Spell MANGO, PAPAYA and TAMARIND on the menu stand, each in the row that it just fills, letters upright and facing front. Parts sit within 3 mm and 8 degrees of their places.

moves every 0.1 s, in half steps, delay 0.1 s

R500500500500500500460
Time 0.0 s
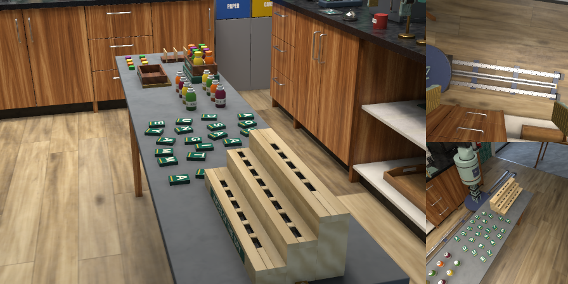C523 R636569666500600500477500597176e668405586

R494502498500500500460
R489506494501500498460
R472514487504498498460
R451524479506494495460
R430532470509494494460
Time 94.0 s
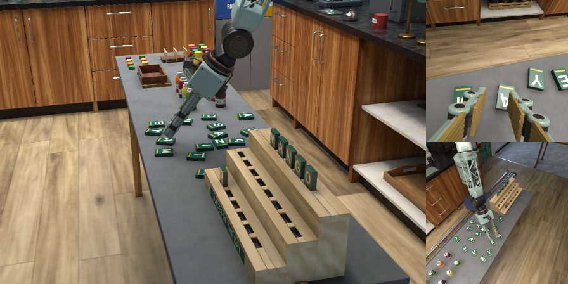C523 R468646623440579514519497598040e569476585

R496504519497500510500
R498502509498500506500
R499502502500500503500
hold
hold
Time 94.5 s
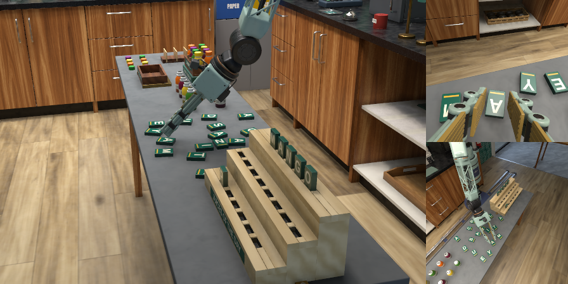C523 R467646626434574513519500598040e570479588

R500500500
R500502500500500500510
R500506500
R500514500
R500522500
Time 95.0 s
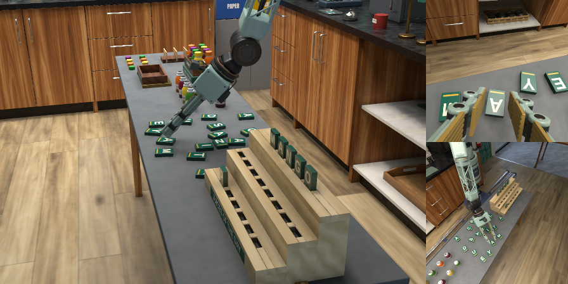C523 R467648626434574513519500598050e569480588

R500526500
R500526500
R500520500
R500512500
R500504500
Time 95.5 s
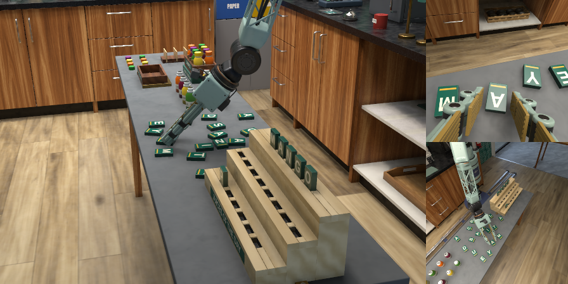C523 R467654626434574513519500598050e567484589

hold
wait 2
R500500500500500500460
R500500500500500500460
R500500500500500500460
R500500500500500500460
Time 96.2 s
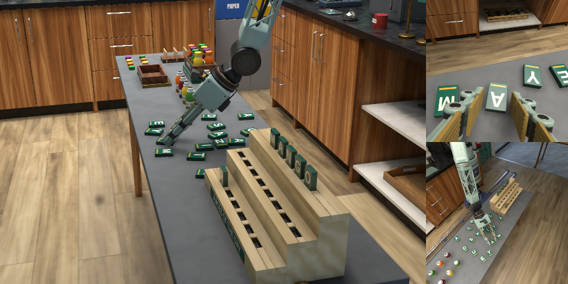C523 R467654626434574513519500598043e567485589

R500500500500500500463
hold
R500498500
R500492500
R501480498
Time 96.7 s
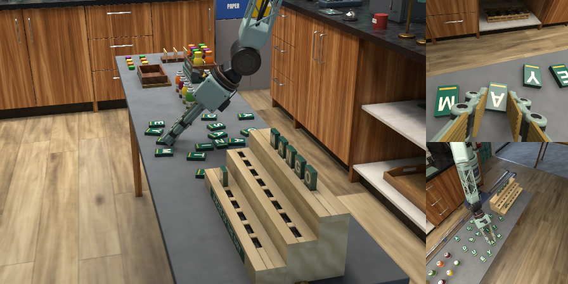C523 R467653626434574513519500598034e567484589

R504460488502500494500
R509448472504498485500
R515454446506498475500
R520468430508496466500
R520478420510496463500
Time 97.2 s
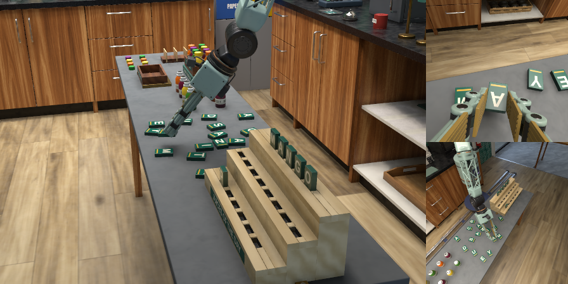C523 R470643618443581514517494598034e569473582

R519482417510496460500
R521484411510494460500
R520484410509492462500
R519482412509494462500
R520486410507494460500
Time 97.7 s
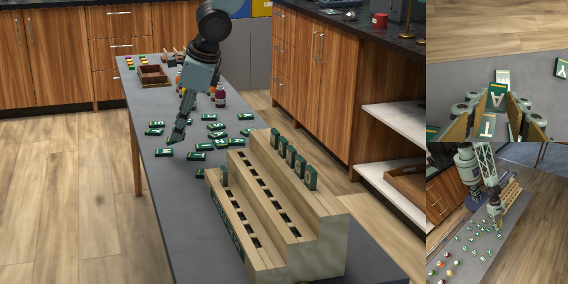C523 R476638593475595521506480598034e564463555

R520486410504494461500
R520486410504494461500
R523488410501494461500
R525488409501496461500
R527486413500496460500
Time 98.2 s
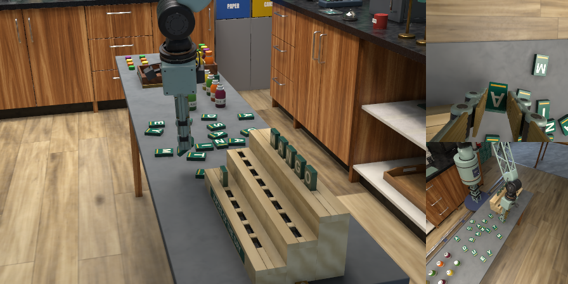C523 R482633569507597524493477597034e558467536

R527488413500496460500
R529492414498498459500
R531492415495498459500
R531494418494498458500
R533494419493498460500
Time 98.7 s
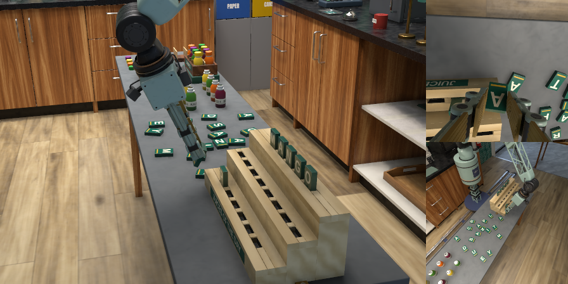C523 R490630546540589523483483597034e549482522

R534498421493498460500
R535500423493498460500
R534504428491500461500
R535510436492500464500
R533522455494500471500
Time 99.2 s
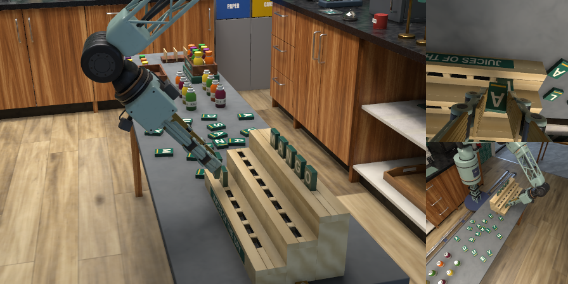C523 R497630528564575519477495597034e542498514

R530530473496500479500
R521526488
R510516497
R503508500
hold
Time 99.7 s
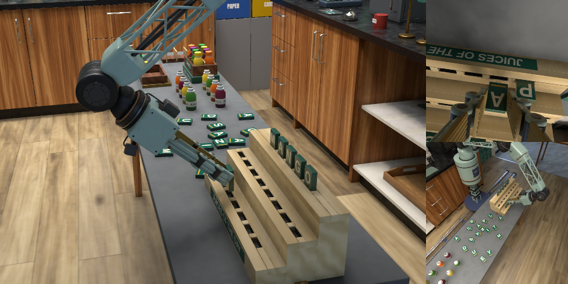C523 R503635523572567518476500597034e539511510

hold
hold
R500502500
R500506500
R500510500
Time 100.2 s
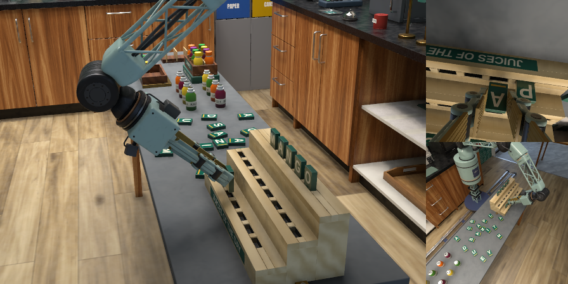C523 R503636522572567517476500597034e539511510

R500512500498500499500
R500512500
R500510500
R500508500
R500510500
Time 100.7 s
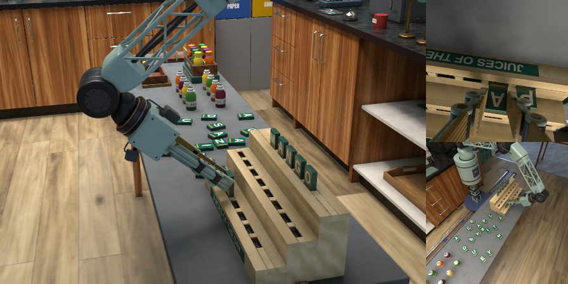C523 R503639522572567517476501597034e538514511

R500512500
R500512500
R500510500
R500510500
R500508500
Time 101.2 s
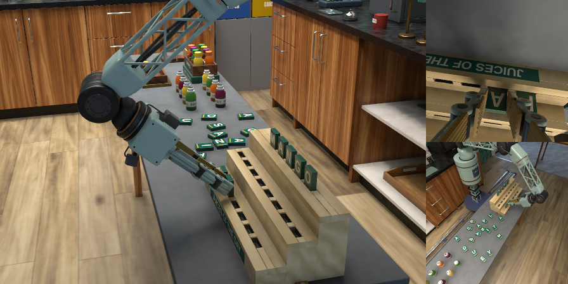C523 R503642522572567517476501597034e538516511

hold
hold
R500500500
hold
R500500500500500500500
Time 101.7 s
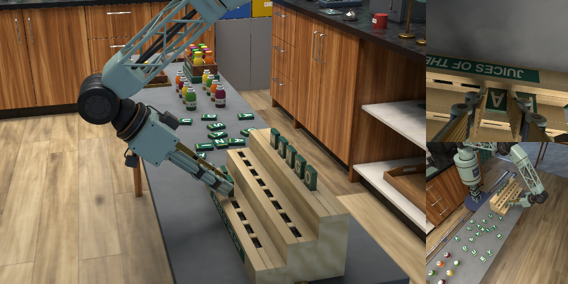C523 R503642522572567517476501597034e538516511

hold
R500500500501500498510
R500500500500500500505
hold
hold
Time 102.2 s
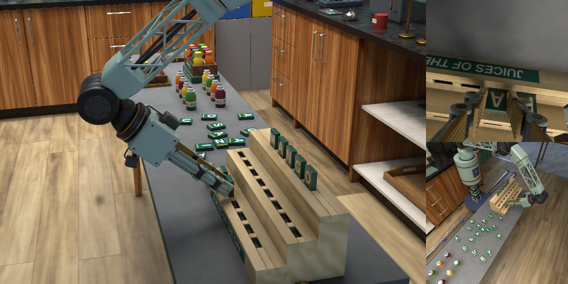C523 R503642522573567517476501597040e538517511

R497500500
R491498498
R478492496
R458480496500500503500
R447472511504498508500
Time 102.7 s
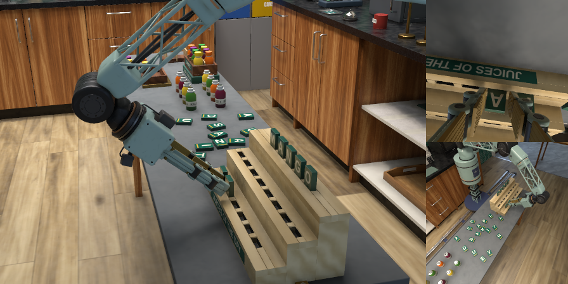C523 R498640522572567517476501597040e537520510

R452478544508496519500
R465486574511492528500
R473490590512488534500
R476494589511486536500
R481496588511484536500
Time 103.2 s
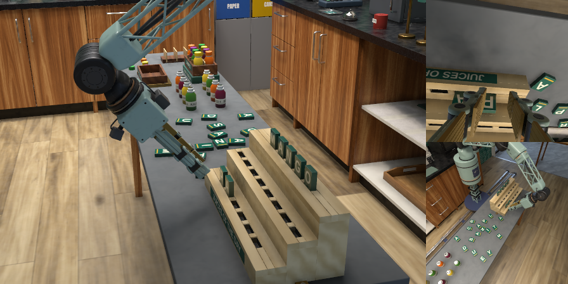C523 R488636540553580528471486595040e541503516

R487496590511484536500
R494496588507482535500
R500500587504480535500
R507500588501480536500
R513502582497480535500
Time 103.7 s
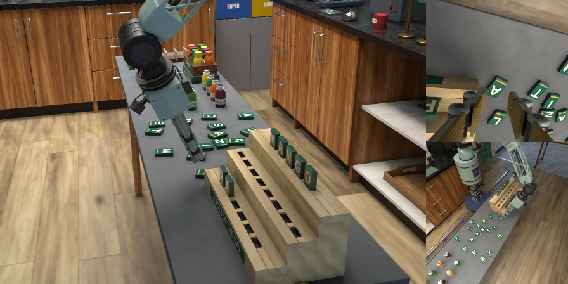C523 R487636564523590538464472589040e551477526

R522504581494480535500
R528504576489482534500
R535504571485484534500
R539508569482488531500
R543510562478490529500
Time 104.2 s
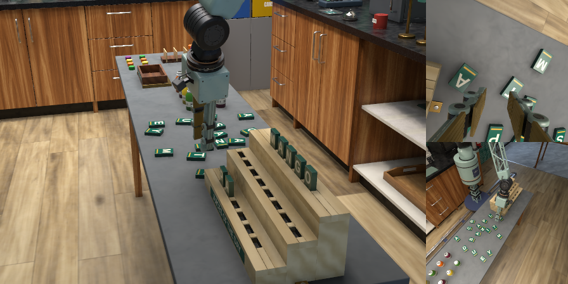C523 R493638583491595531460468586040e562461541

R545512556477492528500
R546510552474494528500
R548514546472496527500
R552518541472498527500
R556520529471500526500
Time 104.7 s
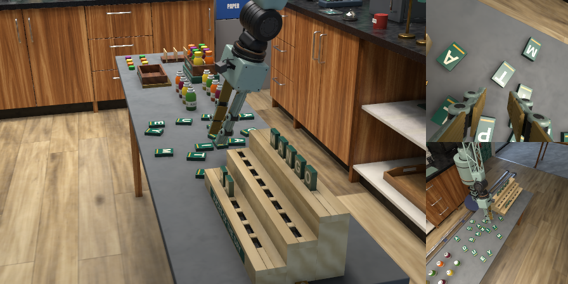C523 R505641598465593509462477590040e576453567

R552518527471500526500
R551518525470500523500
R548518523470500523500
R541514518473502520500
R533512512478502516500
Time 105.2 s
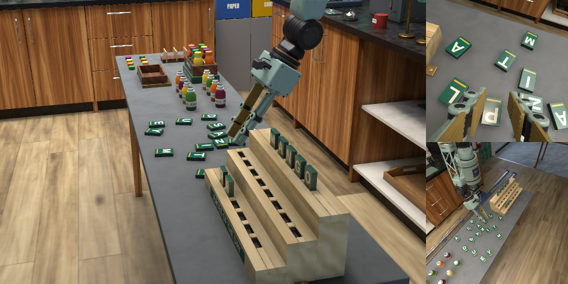C523 R519645605444582486467494594040e589461599

R521510508484500511500
R512506507490500507500
R506504505
R503504502497500500500
hold
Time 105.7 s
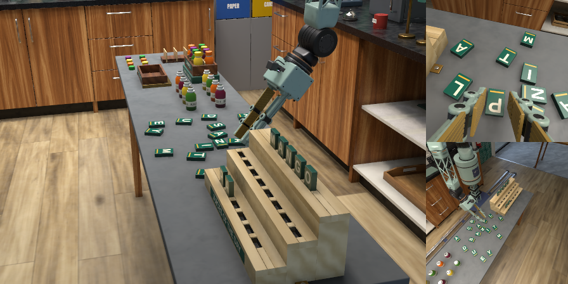C523 R523646606439577480468499595040e592465607

hold
hold
R500504500500500500510
R498508499
R498518499
R500526500
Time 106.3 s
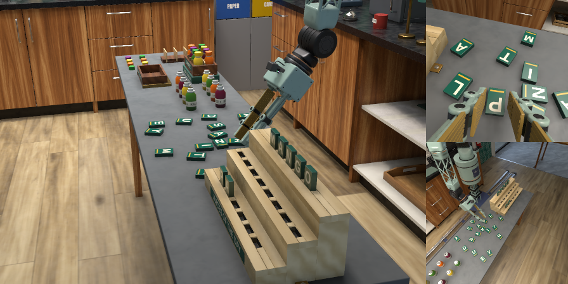C523 R523648606439577479468500595044e591468608

R500528500
R500524500
R500514500
R502508501
hold
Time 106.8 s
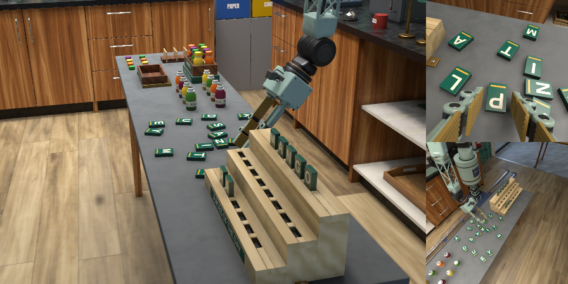C523 R522653606439577479468500595050e589472610

R500502500
hold
hold
R500500500500500500460
R500500500500500500460
R500500500500500500460
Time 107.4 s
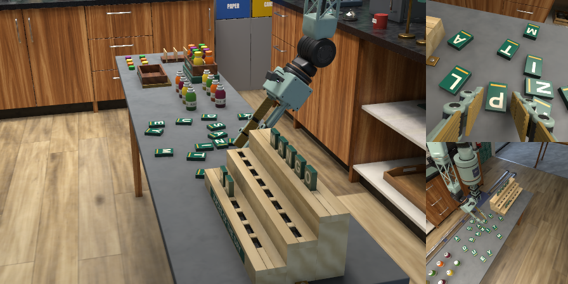C523 R522654606439577479468500595046e589473610

R500500500500500500460
hold
hold
R500498500
R500492500
R500480497
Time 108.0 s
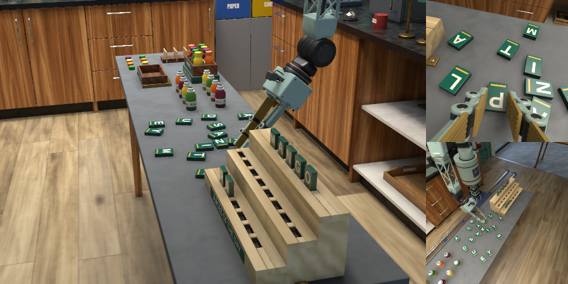C523 R522653606439577479468500595034e589472610

R494460491504498498500
R484442481509496494500
R467436463517494488500
R454440448523494482500
R447446438527494480500
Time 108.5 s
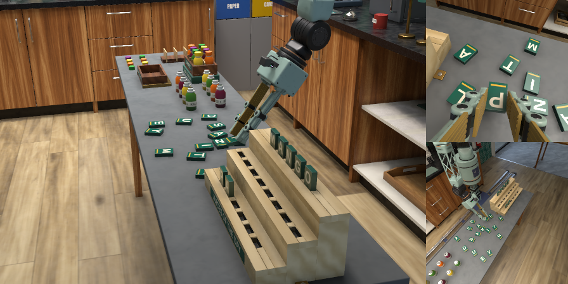C523 R518641600444581484464494593034e589460599

R446448435530494480500
R446454432529496482500
R448458429527498480500
R452462427528498479500
R455466424528500476500
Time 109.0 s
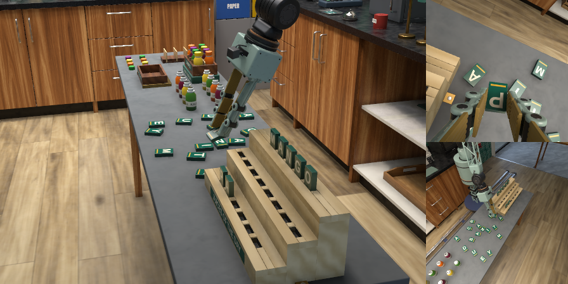C523 R504628582460592504458478588034e583444565

R460472423526502475500
R461472426525504476500
R470482423524508475500
R475488424523510472500
R483498425520510470500
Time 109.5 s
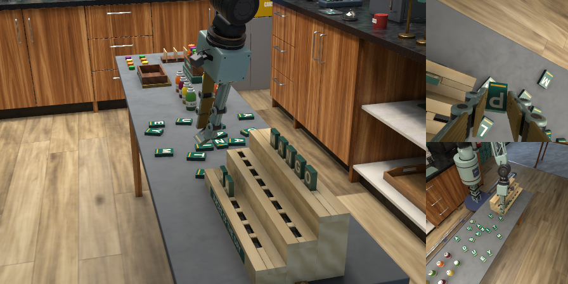C523 R495622559487595528455469584034e573444528

R491504426517512470500
R495508429513514472500
R499512432510516470500
R503516435507518468500
R508518436504518468500
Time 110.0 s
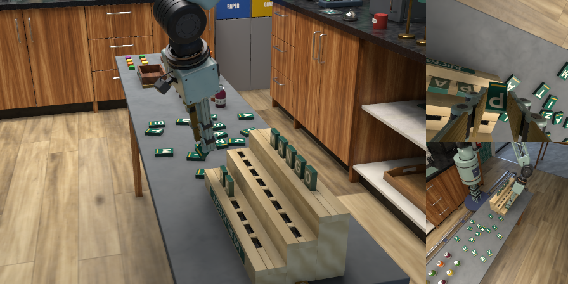C523 R494623539518591538458472586034e560461510

R511518438503518470500
R511518441501518468500
R515518444498518466500
R516516445495518466500
R517514448494518468500
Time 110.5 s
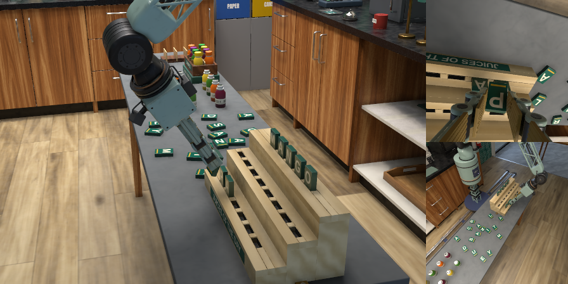C523 R498626522549581533465483592034e548484502

R517516450492518467500
R521518456491516468500
R524522461490514470500
R526530472492512477500
R522536487495508484500
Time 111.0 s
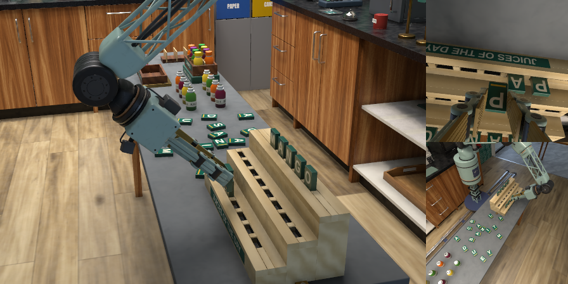C523 R504631510571567520475498597034e540507501

R517530498
R507520500
R502508501
R499502502500500500500
hold
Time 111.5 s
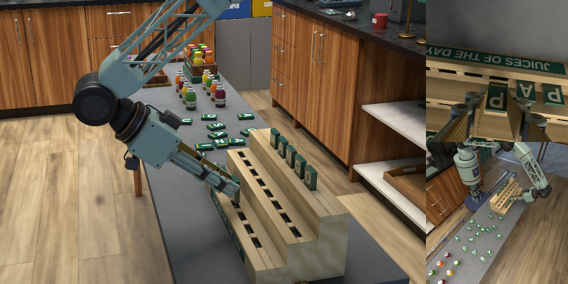C523 R506635510574564518476500597034e539513502

hold
hold
R500504500
R500508500
R500512500
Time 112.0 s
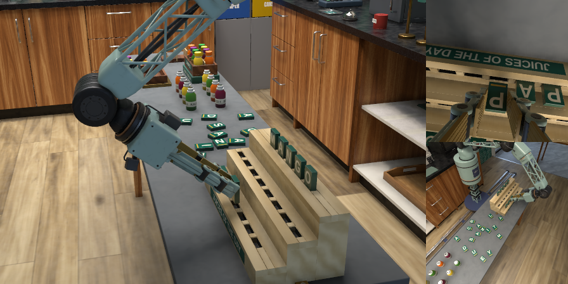C523 R506636510575564518476500597034e539514502

R500512500
R500510500
R500510500502500501500
R502510501
R502510501
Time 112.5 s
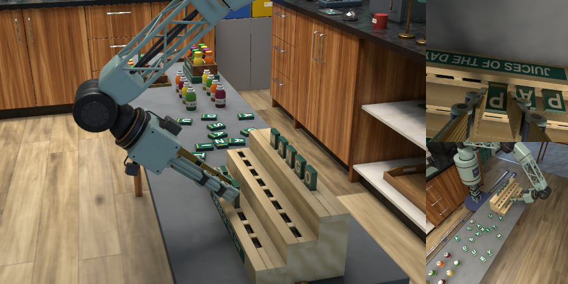C523 R506639510574564519477499597034e538516502

R500510500
R500512500
R500512500
R500510500
hold
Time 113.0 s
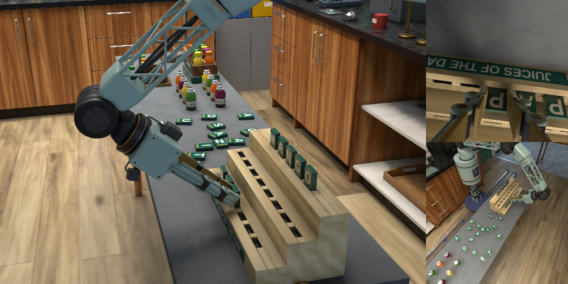C523 R506642510574564519477499597034e538518502

hold
R500500500
hold
hold
hold
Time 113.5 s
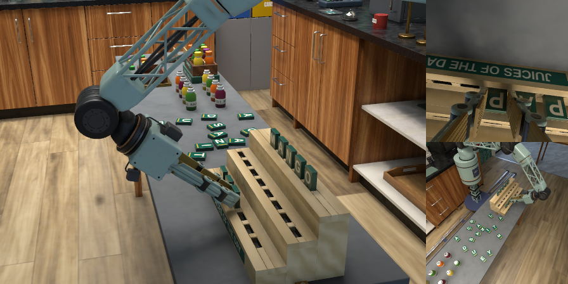C523 R506642510574564519476499597034e538518502

R500500500500500500510
R500500500500500500505
hold
hold
hold
hold
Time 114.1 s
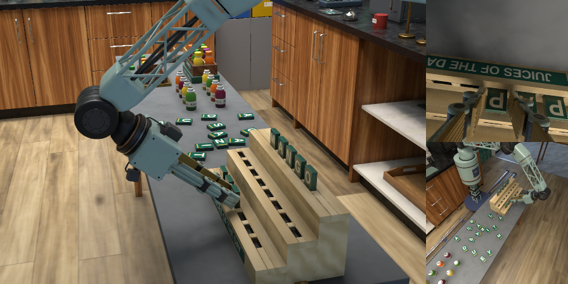C523 R506642510574564519476499597040e538518502

R497500500
R490498497
R478490496
R461476496499500502500
R457466508501500506500
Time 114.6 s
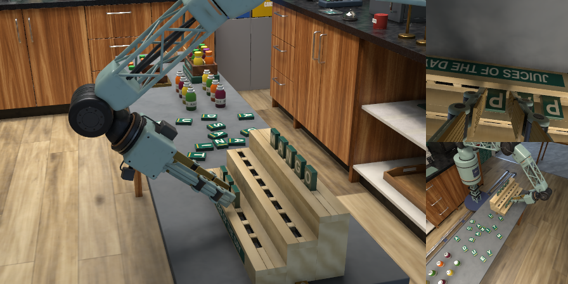C523 R501639509574565518476499597040e537521502

R475464536504498515500
R493464562506496525500
R504462575506494529500
R505468576505494531500
R509470582505494534500
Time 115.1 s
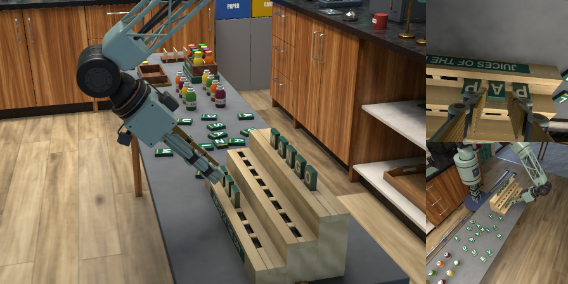C523 R498631522561576523475491596040e541502507

R508470586504492538500
R508474586503490537500
R511476586501492536500
R511482586500492537500
R513486587499492539500
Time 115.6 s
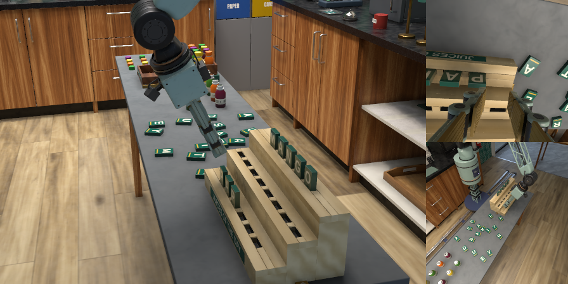C523 R501625548529592527473480594040e559463521

R514490588497494538500
R516496589494496535500
R519500589494498535500
R519504589492498534500
R521508588492500534500
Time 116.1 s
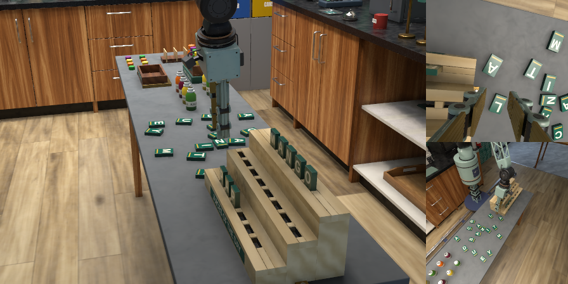C523 R505624570500597523477477594040e571447536

R523514590491502533500
R525520586488502533500
R525526586488504533500
R527530585486506532500
R526536582485506531500
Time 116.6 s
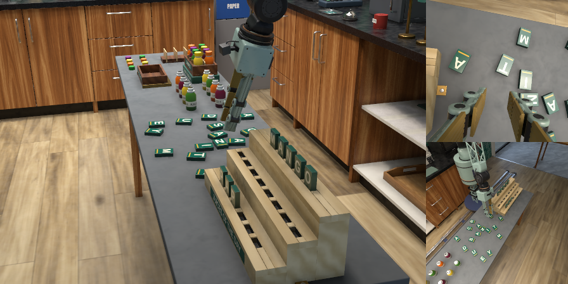C523 R511629594470594513485482597040e582442560

R526540582485508531500
R527544580485508531500
R527544575486508529500
R525542571487510528500
R523538557488508523500
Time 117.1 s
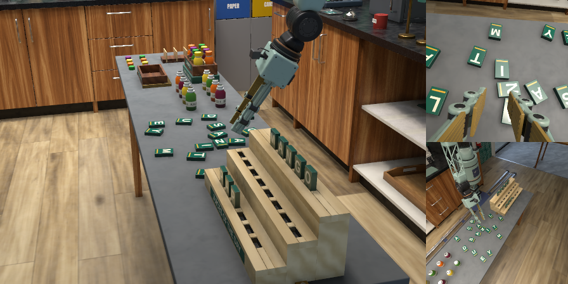C523 R519641616444583503497494600040e590457596

R519532544491506518500
R511522528495504514500
R505512516497504508500
R502506507
hold
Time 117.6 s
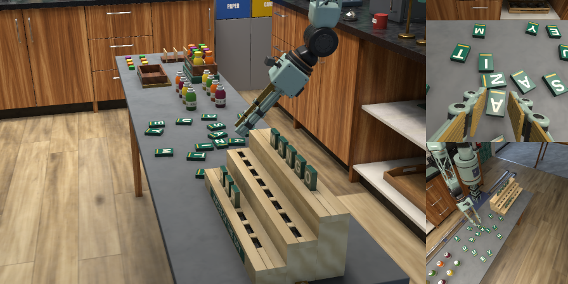C523 R522646623436577501501500600040e593465608

R502500501500500500500
hold
R500500500500500500510
R498504499
R500508500
